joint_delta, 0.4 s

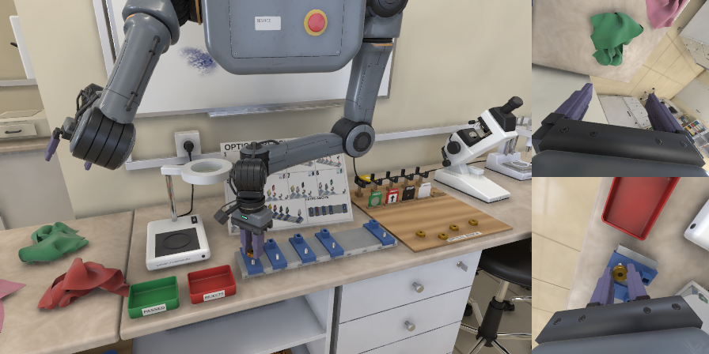R joints 2 -1 -101 89 -64 -88 -150, -83 85 74, 0 0 -100, 71 70 0, 26. L joints -41 17 33 129 14 -88 0, 191 592 257, 0 57 -82, -48 72 50, 94. Torso joints 578. Base. Camera -766 142 562, 91 -13 -39, -14 -99 -2

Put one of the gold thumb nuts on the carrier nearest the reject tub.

R533488458477529541514474 B500500500
